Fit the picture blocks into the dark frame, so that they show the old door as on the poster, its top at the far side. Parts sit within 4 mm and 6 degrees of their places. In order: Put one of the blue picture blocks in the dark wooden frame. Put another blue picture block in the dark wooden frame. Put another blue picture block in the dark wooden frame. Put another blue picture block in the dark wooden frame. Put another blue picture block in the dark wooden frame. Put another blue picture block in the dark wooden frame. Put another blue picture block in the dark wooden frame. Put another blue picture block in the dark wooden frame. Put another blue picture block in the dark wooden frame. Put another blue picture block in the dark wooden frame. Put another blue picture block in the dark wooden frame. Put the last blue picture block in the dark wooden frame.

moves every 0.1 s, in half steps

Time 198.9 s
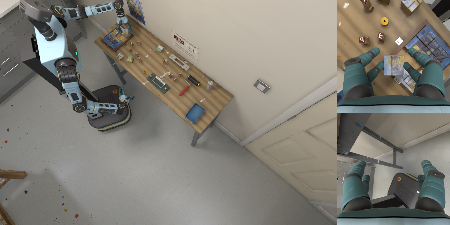C571 R387907435504554584556569453112t519434631i519566631m481566631r481434631e328827381 L388851548501591459400501500057t519536631i519464631m481471631r481530631e312808560

L473498491500552500500
L471500490500552500500e510482514
L473498491500552500500e508476520
L473498493500550500500e508470524
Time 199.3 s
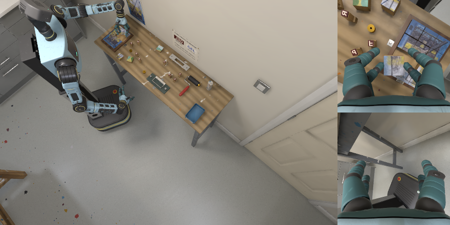C571 R387907435504554584556569453112t519434631i519566631m481566631r481434631e328827381 L383851547489591461404500528057t519536631i519464631m481471631r481530631e313806562

L473500493500550500500e508470522
L473502493500550500500e507476516
L473508493500550500500e510478512
L475522493500546500500e508484510
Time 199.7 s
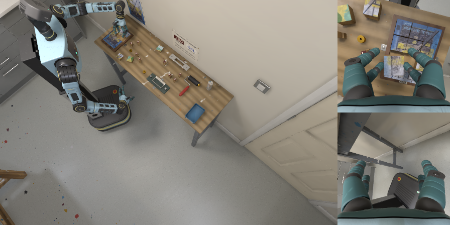C571 R387907435504554584556569453112t519434631i519566631m481566631r481434631e328827381 L379851546479591466415500553057t519536631i519464631m481471631r481530631e314802565

L479536494500540500500e509490504
L484536497500528500500
L490528498
L496518499
